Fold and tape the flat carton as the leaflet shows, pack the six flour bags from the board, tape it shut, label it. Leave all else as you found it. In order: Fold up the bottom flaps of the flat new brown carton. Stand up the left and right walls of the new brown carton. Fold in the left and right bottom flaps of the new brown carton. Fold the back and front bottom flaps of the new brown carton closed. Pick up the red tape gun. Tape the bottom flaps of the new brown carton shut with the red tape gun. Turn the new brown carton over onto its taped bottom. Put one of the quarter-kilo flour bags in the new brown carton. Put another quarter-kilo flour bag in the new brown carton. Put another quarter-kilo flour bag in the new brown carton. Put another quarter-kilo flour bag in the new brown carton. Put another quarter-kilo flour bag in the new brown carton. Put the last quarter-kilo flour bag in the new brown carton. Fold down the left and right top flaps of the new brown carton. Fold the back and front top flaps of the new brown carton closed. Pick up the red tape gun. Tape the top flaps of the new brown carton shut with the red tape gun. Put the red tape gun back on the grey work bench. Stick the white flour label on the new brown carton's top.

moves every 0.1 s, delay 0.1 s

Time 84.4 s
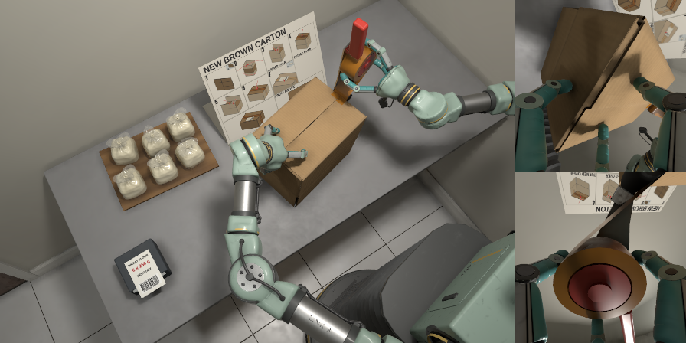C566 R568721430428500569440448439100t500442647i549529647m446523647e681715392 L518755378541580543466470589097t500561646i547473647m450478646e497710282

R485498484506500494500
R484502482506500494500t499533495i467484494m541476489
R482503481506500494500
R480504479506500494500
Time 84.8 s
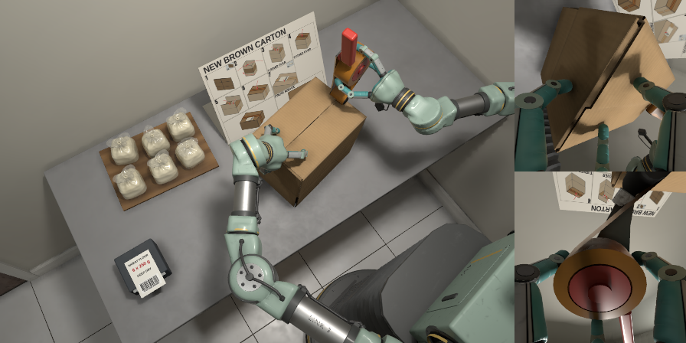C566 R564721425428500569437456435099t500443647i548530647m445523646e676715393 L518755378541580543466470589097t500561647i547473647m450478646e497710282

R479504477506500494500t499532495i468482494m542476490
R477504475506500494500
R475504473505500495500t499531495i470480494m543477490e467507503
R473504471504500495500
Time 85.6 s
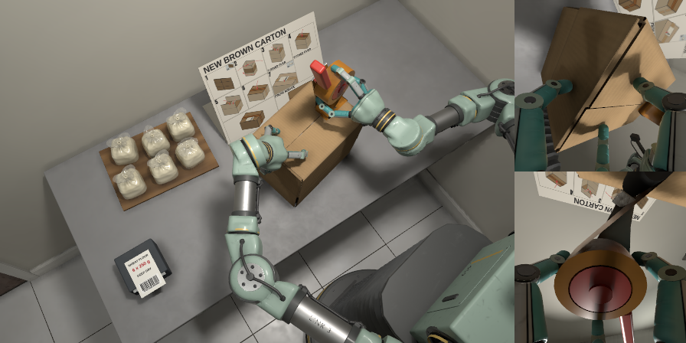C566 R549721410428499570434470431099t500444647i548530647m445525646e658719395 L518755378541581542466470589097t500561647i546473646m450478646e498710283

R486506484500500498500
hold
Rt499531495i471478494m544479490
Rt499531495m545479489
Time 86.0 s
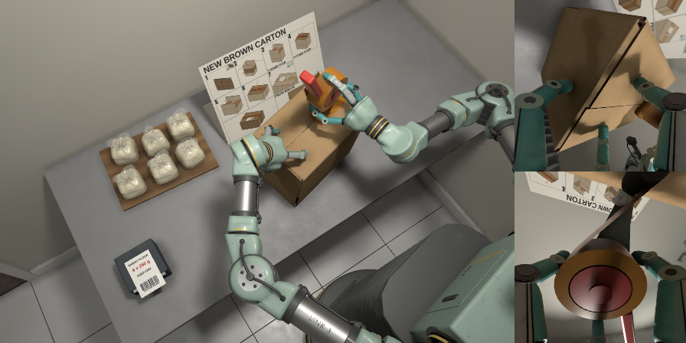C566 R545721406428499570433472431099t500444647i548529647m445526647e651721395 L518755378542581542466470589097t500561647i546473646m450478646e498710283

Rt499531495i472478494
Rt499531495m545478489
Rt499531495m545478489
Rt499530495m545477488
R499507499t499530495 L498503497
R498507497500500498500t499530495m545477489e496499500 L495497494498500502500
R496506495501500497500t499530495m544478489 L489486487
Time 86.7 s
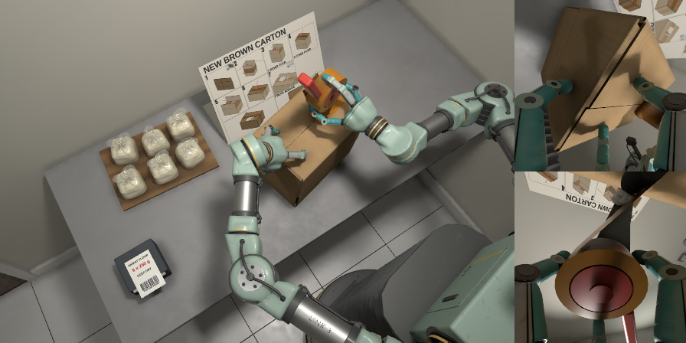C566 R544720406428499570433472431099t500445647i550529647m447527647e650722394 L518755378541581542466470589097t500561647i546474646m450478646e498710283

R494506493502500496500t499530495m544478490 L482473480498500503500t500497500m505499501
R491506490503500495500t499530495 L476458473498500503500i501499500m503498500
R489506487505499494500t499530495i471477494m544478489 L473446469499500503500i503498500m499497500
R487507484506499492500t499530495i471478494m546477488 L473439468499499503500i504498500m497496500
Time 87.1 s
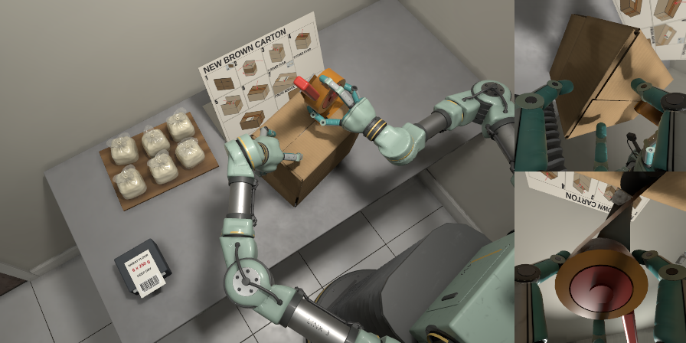C566 R543720405428499570432476430099t500445647i550529647m447528647e648721395 L514749373540582541467471590092t500558647i545474647m454475647e495705279

R486508483507499491500t499530495m546475487 L475435470500499504500t500498500i502499500m498498500
R483510481508500490500t499530495m545475488 L478432473501499505500
R482512480509500489500t499530495i468481495m542474488e471500495 L480431476503498506500
R480513478510500488500t499530495i467483495e469501494 L482429477504498506500t500495500i494504500m506504500
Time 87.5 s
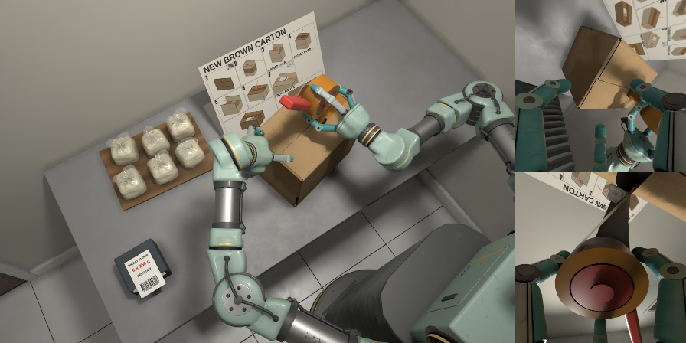C566 R539720400428499569431488428099t500445647i553526646m450529647e642721394 L505730364536584541467470590095t500556647i548472647m452472647e491693271

R480513478511500487500t499530495i467485495m540472489 L483429478504498506500t500497500i497502500m503502500
R480513477511500487500t499530495 L485429479504498506500t500494500i493504500m507504500
R479513476510500488500t499531495i466488496m540469488 L488431482504498507500t500485498i483510497m517510497
R478513475510500488500t499531495i466489496 L496438491504497508500t500496500i496502500m503502500
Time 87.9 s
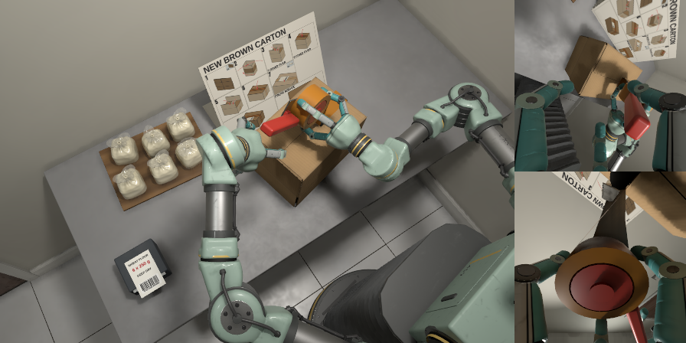C566 R532723394428499570430508429099t500445647i554524646m451531647e633720392 L499709358529584545467464587086t500552647i544475647m456475647e490681264

R476514473510500488500t499531495m538468488 L506447501503497509500t500496500i494503500m506503500
R474515471511500487500t499531495i465490496m537468488e462503484 L520461516502497510500t500499501i502498501m498499501
R472516469511500487500e459503481 L532474529501497510500t500496500i497501500m503502500
R470517467511500488500t499530495i465492496m537467488e458503479 L543487541500497510500t500495500
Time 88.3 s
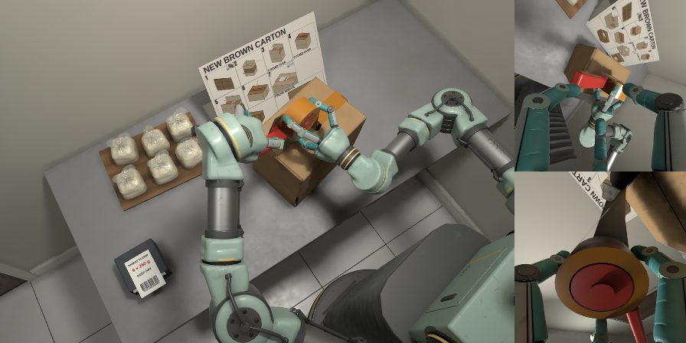C566 R525726386429500570433528432099t500444647i554524646m451531647e622721388 L499692357520585549468458585068t500544647i535480646m465480646e493670263

R470516467510500489500e459504477 L549496548500497510500t500496499i495503499m505503499
R471515468508499491500t499531495i465493496m536466488 L551507550500498509500t500487497i483510495m517510495
R473513469506499492500 L550515549500498508500t500495500i497502500m504502500
R476510472503499495500t499530495i464495496m535465488 L548526547t500497501i498501502m502501502
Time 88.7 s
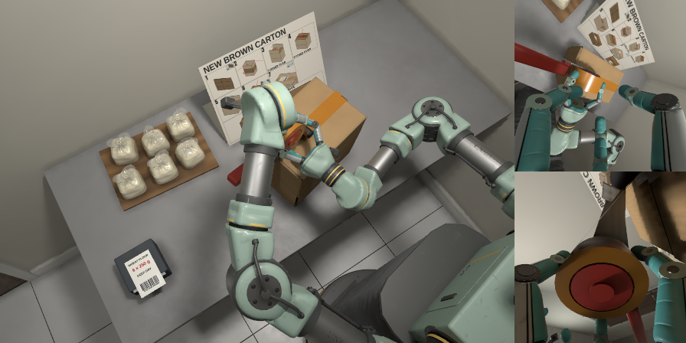C566 R516730377429500570438547437099t500444647i554524646m451531647e609722382 L512689370510586550470455584053t500536645i529483645m471484645e501664275

R478508474501500497500t499530495m534465489 L545535545t500499502i502499503m498499503
R479506477 L543542542t500499501i501500501m500500501
R481506478499500500500 L540547540t500492498i490506497m510506497
R483505480t499530495i465496496m534466489e481502483 L535552535t500498500i499501500m501500500
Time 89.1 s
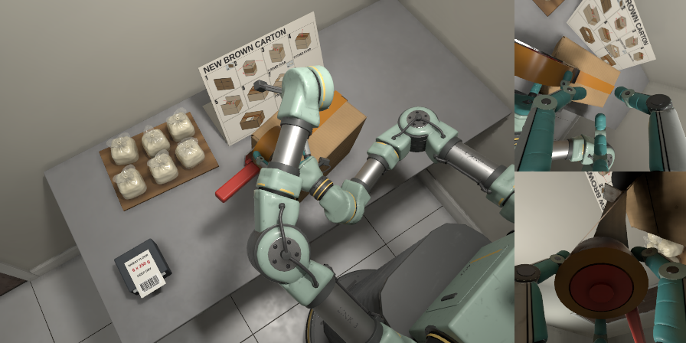C566 R508732369429500570442555441099t500444647i553525646m450530647e600723376 L526699384506587549471454584047t500532647i527484647m473485647e509667289

R485505482 L530557530
R487504485497500501500 L524563523e509544524
R489504487t499531495i465497496m534465489 L520567518
R490504489 L515567513
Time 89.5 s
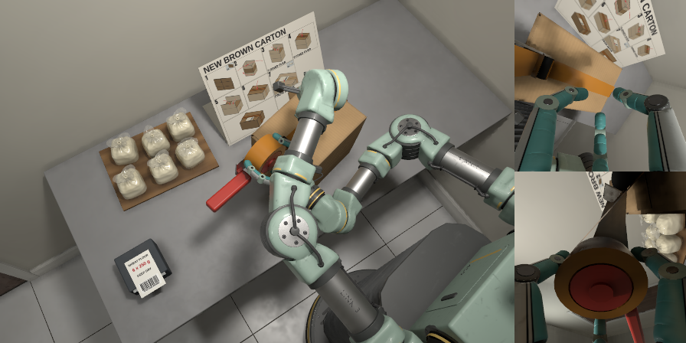C566 R503732363429500570442557441099t500444647i553525647m449529647e595723371 L535716395506587550471454584043t500530647i525486646m475485647e514677298

R491504489497499502500 L512563510
R492504490t499531495i466498496m534464488 L509555507
R492504489 L507547505
R490503487 L505537502
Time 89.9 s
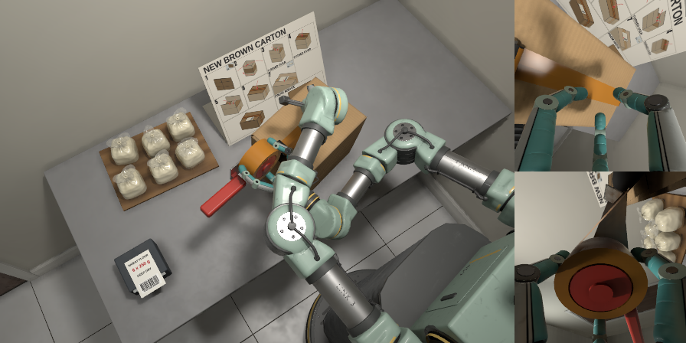C566 R500732360429500570443558442099t500444647i552526647m449529647e592724368 L539736399506587550471454584043t500530647i526485647m474485647e515690302

R488503486 L502528500
R484502482495500503500t499530495i467498496 L501519499
R482502480e483501479 L500512499
R482504480e484501479
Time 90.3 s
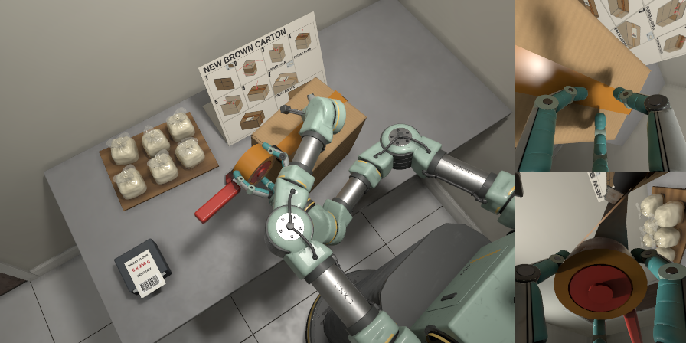C566 R496732357428500570443559442099t500444647i551527647m448528647e588724364 L540746399506587550471454584043t500530647i526485647m474485647e515697303

R486506484496500504500t499531495e487502482
R493505491t499530495i473490496m541470489 Li503497501
R501507498 Li504496502
R509506507t499529495i475487496m544472490 Li505496502
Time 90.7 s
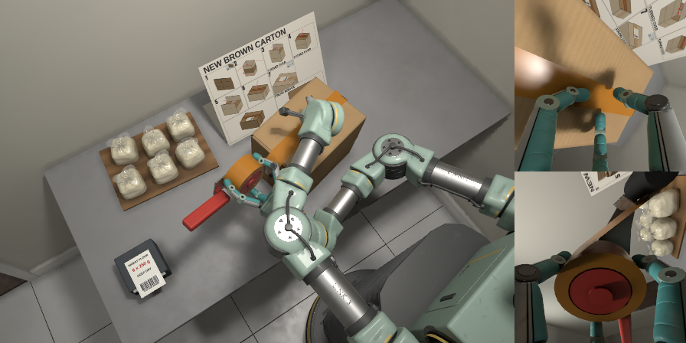C566 R491735351428501570442555440099t500446646i544533647m441525646e584725358 L540748399505586550471453584041t500530647i523488645m474485647e515697303

R515506514499500501500 Li505495503
R517506517t499529495i475486496m544472490 Li506495503
R517508517 Li506494503
R514511513t499529495i474486496m544472490 Li507494503
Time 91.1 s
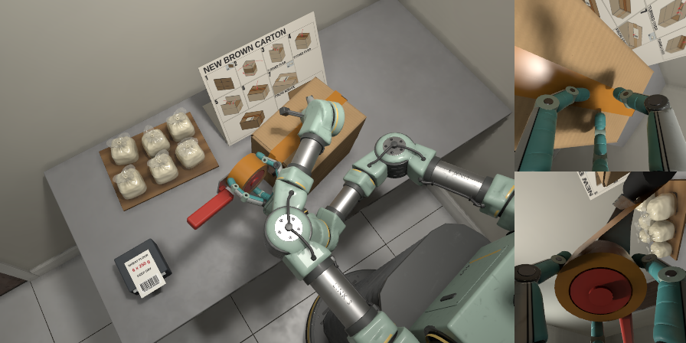C566 R494737354428501570442554439099t500446646i546532647m442526646e587727361 L540748399505586550471453584042t500530647i524487645m474485647e515697303

R511515509t499529495i474485496m544473490 Li507493503
R507517506t499528495
R505518504t499528495i475483496m545473490 Li509492504
R503515502t499527495i475482496m545474490e501503499 L501502498i510491504
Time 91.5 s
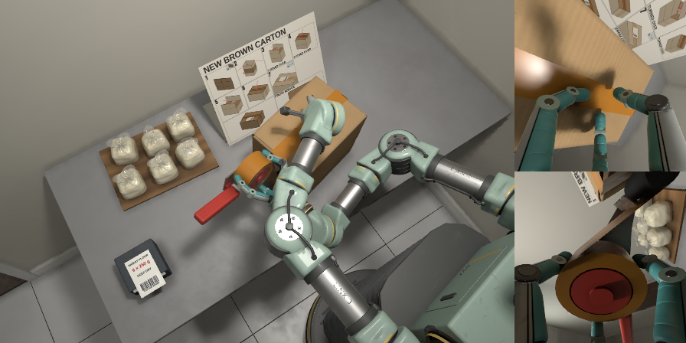C566 R497742357428501570441553439099t500447647i545533647m442526646e590729363 L540748400506586550472453584041t500530647i523488645m474485647e515697303

R503511502t499527495i475481496m546474490
R503506502t499527495i475480495m546475490 Li511490503
Rt499527495 Li512489503
Rt499527495i475479495m546475490
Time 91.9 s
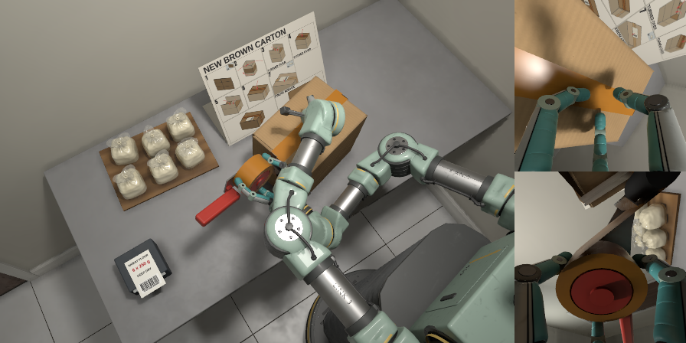C566 R497746357428501570441552439099t500447646i545533647m442527646e590731363 L540747400506586550471453584041t500530647i523488646m474485647e515697303

Rt499527495 Li513488504
Rt499527495i474479495m546475490
R502498502t499527495i474478495 Li514487504
Rt499527495 Li515487503
R500498499t499526496m546475490
R497497496t499526496i473477495 Li516486503
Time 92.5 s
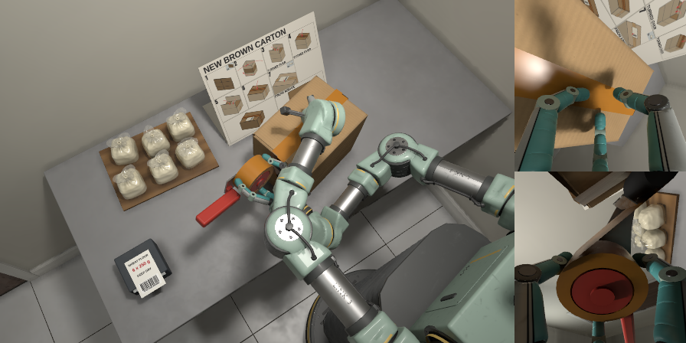C566 R497747357428501570441552438099t500448646i547533647m443528646e590731363 L541747400506586550472453584042t500530647i524487646m474485647e515697303

R491495490502500498500t499526496m546476490
R485492484t499527496m547474489 L500503498499500500500i516486504
R481485479502500498500t499527496m547472488 L500502498498500500500
R479476476t499528495i468483495 L499499498497500499500i515486504
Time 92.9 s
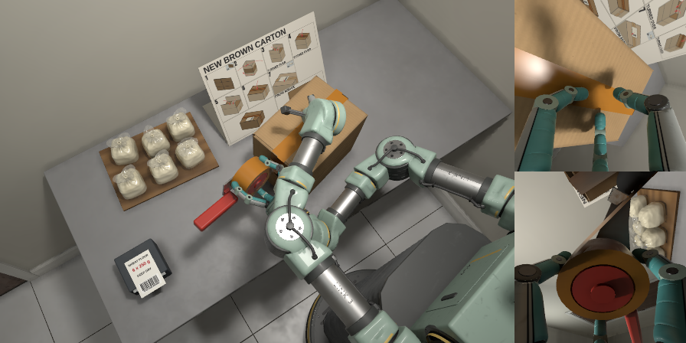C566 R494746355429501570441554439099t500446647i553527647m449531647e588731360 L541747400505586550472453584043t500530647i525486646m474485647e515697303

R482464479502500499500t499528495i466485495m540470488e481479485 L499490498496500499500i515486503
R487454485t499529495i466486495m539470489e484473492 L499479498496500499500i515486503
R495450493502500499500t499529495e491471502 L500462498
R503452501t499528495i466486495m538470489e498472510 L500446498i507494501
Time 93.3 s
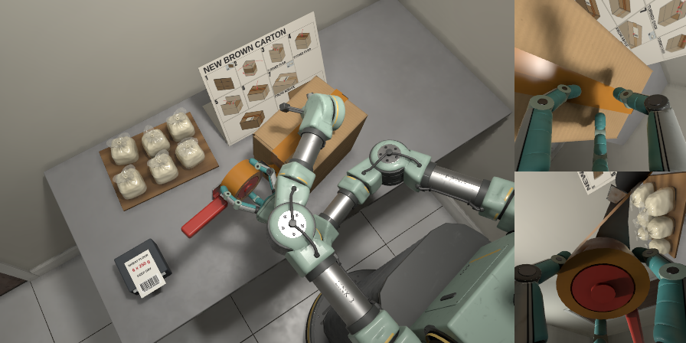C566 R489736349429500570442556440099t500446647i553527647m450531647e582727355 L540744399506588547471457585053t500530647i536475649m474485647e516695304

R512460508t499528495i466487495 L500432496501500500500i492507499
R519469516t499528495 L499426494503500501500i501504497m499500499
R525480522t499528495 L495424490t500495498i492509496m507504497
R528488527499500501500t499528495i466487495 L491425487503500501500t500506500i496505498m495497500
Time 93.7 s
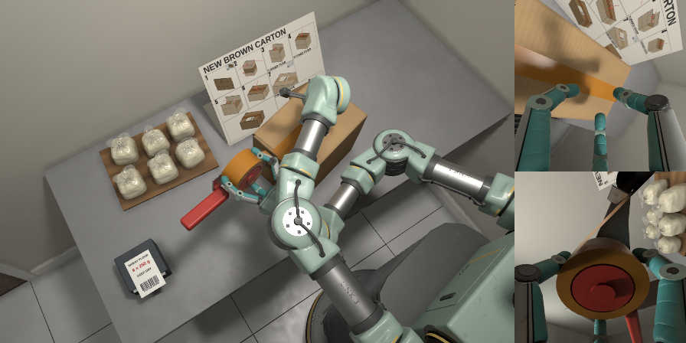C566 R491724352428501570443557441099t500446647i552528647m449530647e583720358 L539725399506588548472455585052t500530647i536478648m474485646e517684303

R530494530 L485428481
R531496531498500502500e529498532 L480432475t500508501i499501501m492495502
R531496530498500502500e530497531 L474436469t500506500i502498500m493496500
R530495528498500503500t499528495i467488495m538469489e530496529 L469439464
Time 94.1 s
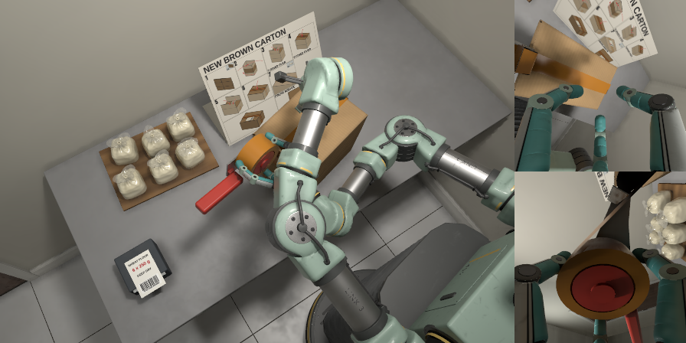C566 R500723361428501570442555440099t500446647i552528647m449530647e591720368 L534703393505587550472454584056t500536647i532482647m470482647e516671298

R529495527497500503500e530496527 L465443460t500506500i505497500m494497500
R529494528497500503500e531496526 L462448457500500499500t500504500i503498500m496498500
R530492529496500504500e533495526 L460456455500500497500t500508500i507496500m493496500
R532490532495500505500e537494527 L457466452500501495500t500504500i504498500m497498500
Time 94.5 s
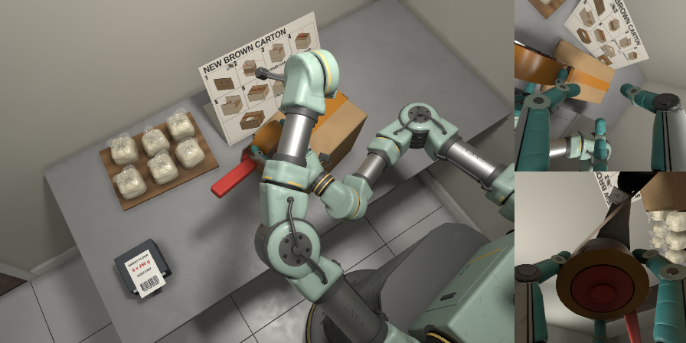C566 R509722370428501569441552438099t500446647i551529647m448529646e600719377 L523686382506586550472453584068t500542647i536479647m464479646e512661288

R535487534493501507500t499528495i467489495e540493527 L454478450500502493500t500508500i508495500m492496500
R537486537491500509500e546492528 L452488448500502492500t500503500i504498500m497498500
R541484538491500510500e551490528 L453496449500503491500t500505500i505497500m495497500
R545485538492498509500e559485529 L456501452501503490500t500503500
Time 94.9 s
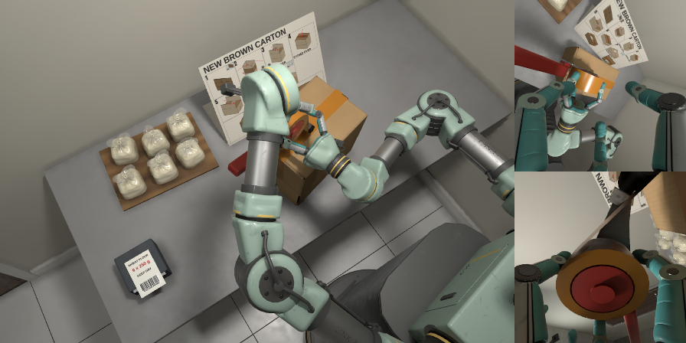C566 R519719380428501569438543435099t500446647i551529647m448529646e612717385 L509679367513586550470455584082t500549647i543475647m458476646e504659275

R551487537495496507500 L464502461501502492500
R557490537499493504500 L474502470500502493500
R563493536503491501500 L485501481
R569495535507490498500e598474515
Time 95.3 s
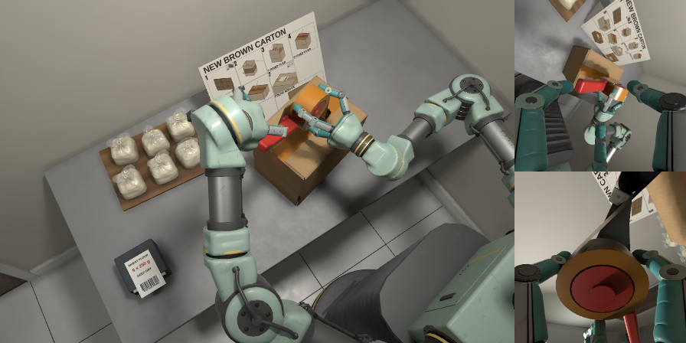C566 R534716392425499566438535430099t500446647i551529647m447529646e632713393 L497680355522584550468458585088t500552647i545474647m455474646e497662264

R572497533510490495500e604474507
R573497532512491494500e603476497 L501499498
R572498532513492492500e601479488
R571498531514493491500
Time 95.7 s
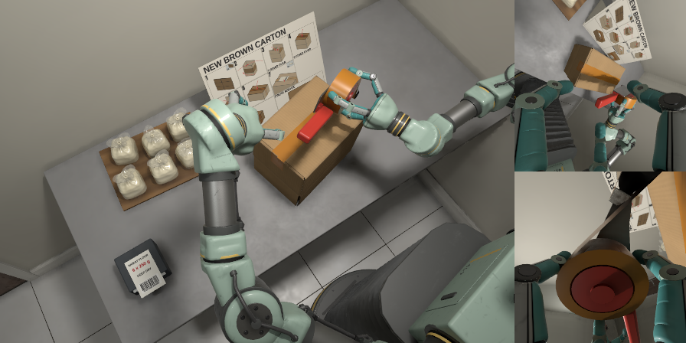C566 R556715402418496558447545428099t500446647i551529647m447529646e663705397 L496680354523584549468459585088t500552647i545474647m455474646e496663263

R571498531515494490500
R571498530516496489500
R571498531517497488500
R571498531518498486500
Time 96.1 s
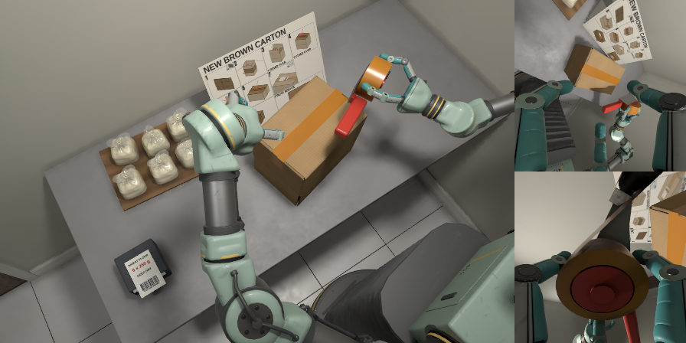C566 R577715412415496552457562434099t500446647i550530647m447529646e693701389 L496680354523584549468459585088t500552647i545474647m455474646e496663263

R571499531518498485500
R570501530519498483500
R568507529518497480500
R565515528517496477500
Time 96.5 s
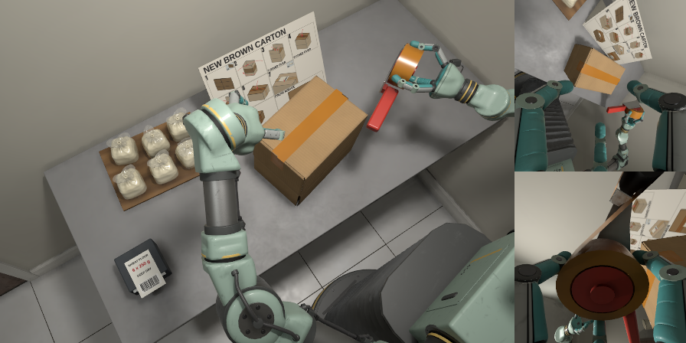C566 R599715422413500550470580447099t500446647i550530647m447529646e715701375 L496680354523584549468459585088t500552647i545474647m455474646e496663263

R560526526514495474500
R556536524512493471500
R551545522510492469500
R547549520507490467500
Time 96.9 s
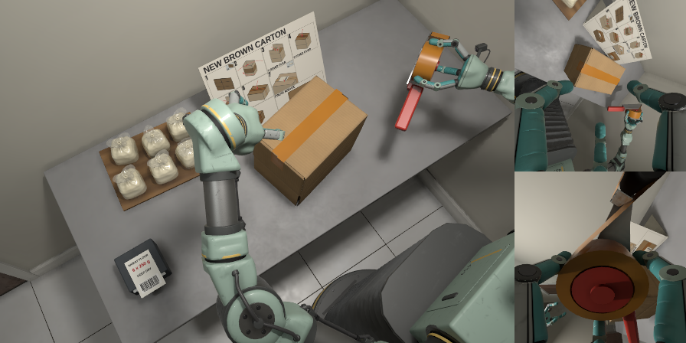C566 R618724430413517546497592460099t500447647i550531646m446529646e725701364 L496680354523584549468459585088t500552647i545474647m455474646e496663263

R544553519505489465500
R543555519502488464500
R541555519500487463500
R540553518498487463500
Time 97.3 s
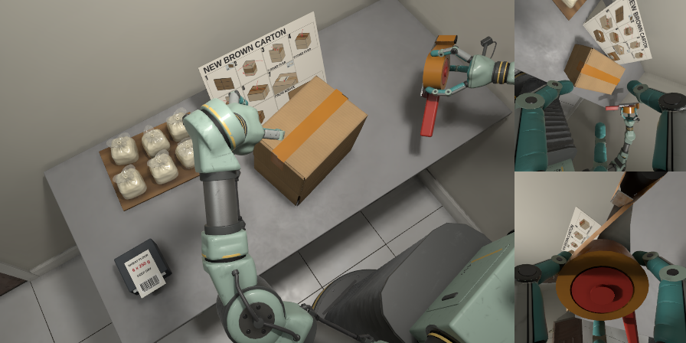C566 R631742437419546537535588467099t500447647i549531646m446529646e726699363 L496680354523584549468459585088t500552647i545474647m455474646e496663263

R538551517496487462500
R536548516494487462500t499527496i470486496m542472490
R533545515492488462500t499527496
R530542515491489462500t499527496i470485496
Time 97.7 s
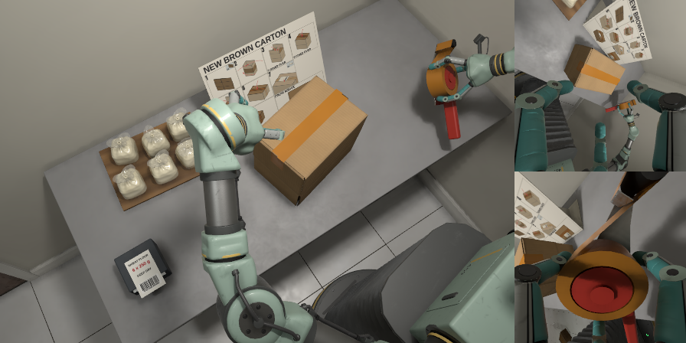C566 R643760442439576524570565472099t500447647i549531646m445528646e721700369 L496680354523584549468459585088t500552647i545474647m455474646e496663263

R527539514490491462500t499527496
R524537513490492462500t499527496
R521532511490493464500t499528495
R518527509491494468500t499528495
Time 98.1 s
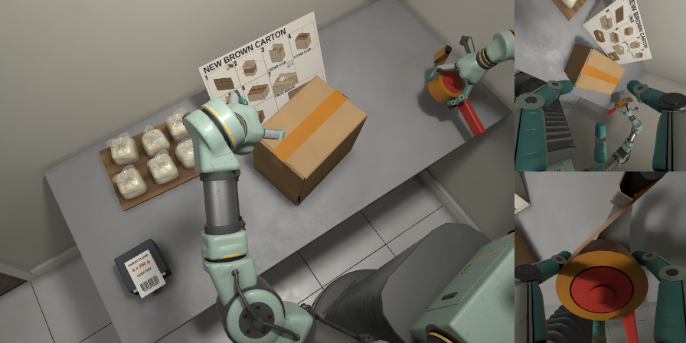C566 R653774447472595510592530476099t500446647i549530647m445528646e709705380 L496680354523584549468459585088t500552647i545474647m455474646e496663263

R513519506493496475500t499528495
R509513503495497482500t499528495
R505506501497498489500t499528495
Rt499528495i470485495m543473489
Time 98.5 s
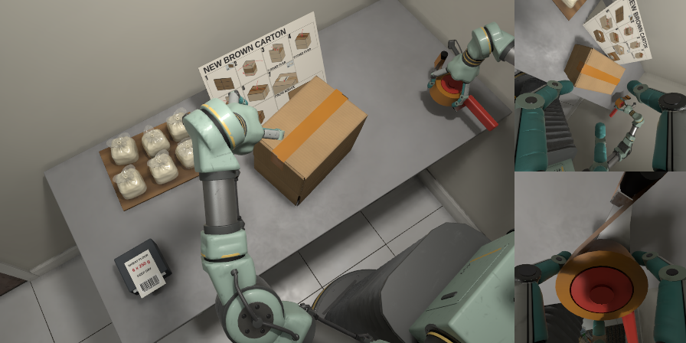C566 R658781449497600501598503479099t500446647i549530647m445528646e696708387 L496680354523584549468459585088t500552647i545474647m455474646e496663263

Rt499528495
Rt499528495
Rt499528495
Rt499528495
R500496498500500499500t499528495i470485495 B501499501
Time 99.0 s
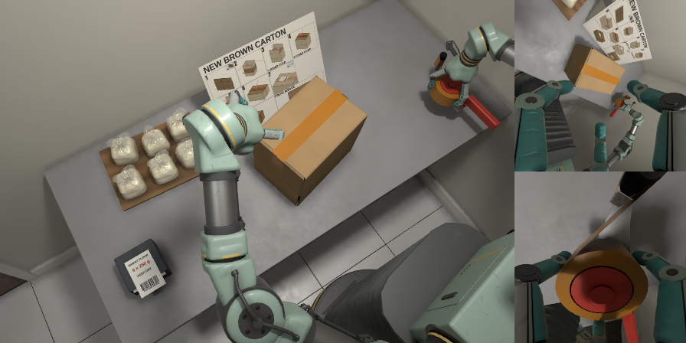C566 R659782449500600500598500479099t500446647i549530647m446528646e694708388 L496680354523584549468459585088t500552647i545474647m455474646e496663263

Rt499528495i470484495m543474489 B503492506
Rt499528495m543474490 B509479516
Rt499528495 B515466527
R502502504t499528495 B520456536
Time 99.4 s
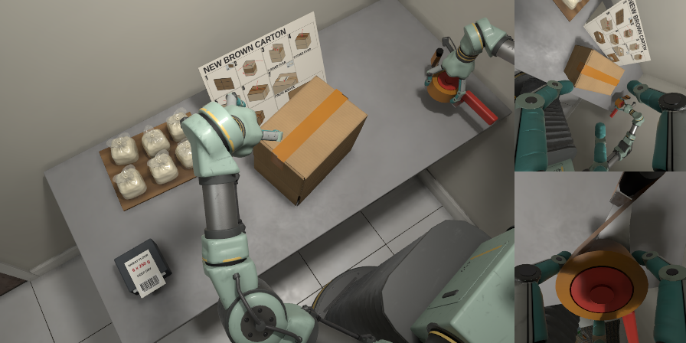C566 R655780454501600501598499482099t500446647i549530647m446528646e693708393 L495680353521583551465458584088t500552647i545474647m455474646e498663264

Rt499528495 B522451539
Rt499528495 B522451539
Rt499528495m544473489 B519458533
Rt499528495 B514469525
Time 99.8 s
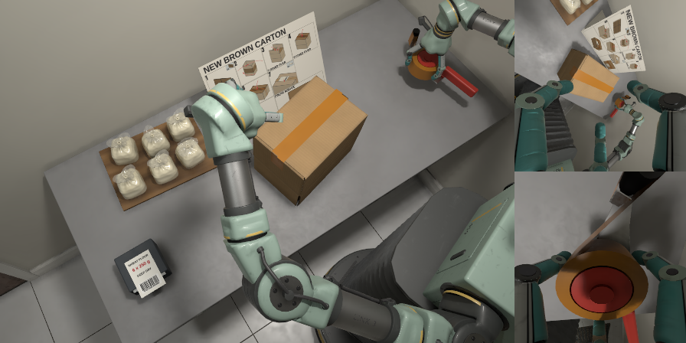C566 R643783479501600500600499493099t500446647i549530647m446529646e686708420 L495681363515584551457459580088t500552647i545474647m455474646e506663271

Rt499528495 B507484513
Rt499528495m543474489
Rt499528495
Rt499528495
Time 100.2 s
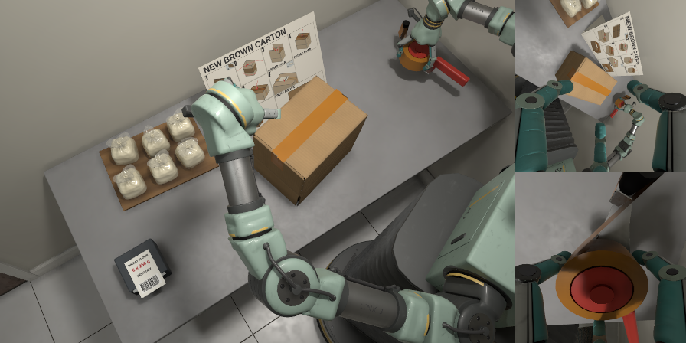C566 R638782484501600501600499497099t500446647i549530647m446529646e683708431 L494680363514584553454459578088t500552647i545474647m455474646e509663272

Rt499527495m544473489
Rt499527495
Rt499527495
Rt499528495
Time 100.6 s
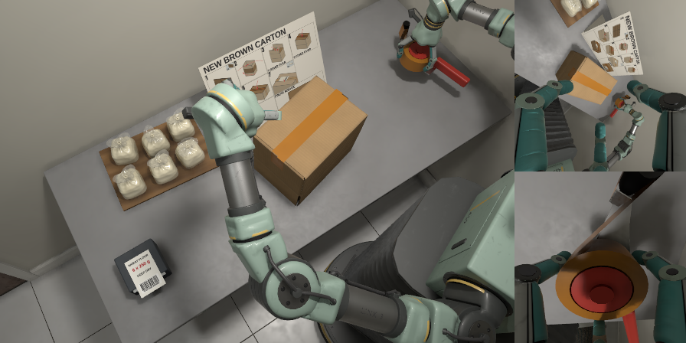C566 R638782484501600500600499497099t500446647i549529647m446529646e682708430 L494680363514584552454459579088t500552647i545474647m455474646e510663273

Rt499528495
Rt499528495
Rt499527495
Rt499527495
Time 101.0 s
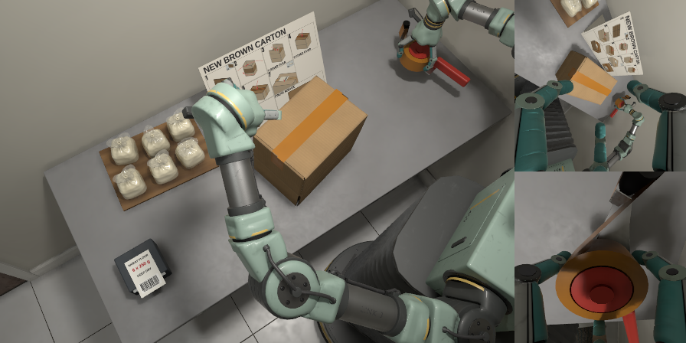C566 R638781484501600501600499497099t500446647i549529647m446529646e683708431 L494680363514584553454458578088t500552647i545474647m455474646e510663273

Rt499527495m544474489
Rt499528495
Rt499527495
R500500498t499527495
